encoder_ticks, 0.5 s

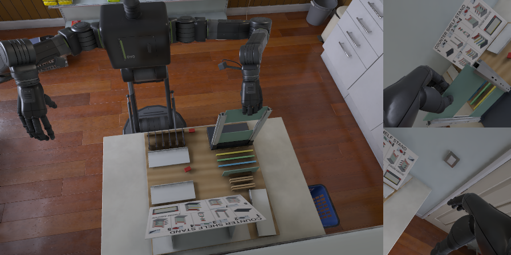R joints 104 53 -58 99 -103 104 -139, 472 -281 1278, 0 0 -100, 100 0 0, 96, tips 15 -12 123, 21 106 124, 4 106 125, -13 107 122, -28 104 102. L joints 113 81 -89 112 80 -76 16, 444 406 1164, 8 18 -98, -98 21 -4, 0, tips 14 -40 124, 20 -54 125, 4 -51 125, -12 -49 122, -28 -50 109. Torso joints 337. Base. Camera 930 76 1981, -47 11 -88, 15 99 4
3231,2649,1383,3173,881,3227,462,96,15,-12,123,21,106,124,4,106,125,-13,107,122,-28,104,102,3335,2968,1039,3317,2957,1183,2228,0,14,-40,124,20,-54,125,4,-51,125,-12,-49,122,-28,-50,109,337,0,0,2048

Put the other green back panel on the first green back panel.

3231,2649,1383,3173,881,3227,462,96,15,-12,123,21,106,124,4,106,125,-13,107,122,-28,104,102,3219,3014,987,3373,2858,1323,2278,0,13,-56,117,20,-43,120,4,-46,123,-12,-47,120,-27,-51,109,337,0,0,2048
